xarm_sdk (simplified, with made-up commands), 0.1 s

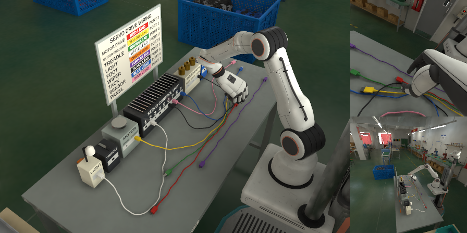R 448 -348 63, 2 -26 -97, -100 -2 -1, 25, tips 21 34 176, 21 100 178, 9 61 105, -14 57 94, -30 55 84. Base. Camera 20 879 1095, 40 -62 -67, -84 -54 -1
arm.set_servo_cartesian([447.5, -347.9, 63.2, -179.4, -15.0, -88.8])
arm.set_gripper_position(158)
arm.move_thumb(21.1, 33.9, 176.4)
arm.move_index(21.3, 99.7, 178.2)
arm.move_middle(9.2, 61.5, 105.3)
arm.move_ring(-14.2, 57.2, 93.9)
arm.move_little(-30.2, 55.3, 84.2)
base.move(0.0, 0.0, 0.0)

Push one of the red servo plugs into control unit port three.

arm.set_servo_cartesian([447.6, -348.7, 62.4, -179.4, -15.0, -88.7])
arm.set_gripper_position(146)
arm.move_thumb(21.1, 35.9, 176.4)
arm.move_index(21.3, 96.6, 178.2)
arm.move_middle(9.1, 61.6, 105.0)
arm.move_ring(-14.3, 57.2, 93.1)
arm.move_little(-29.8, 55.2, 84.3)
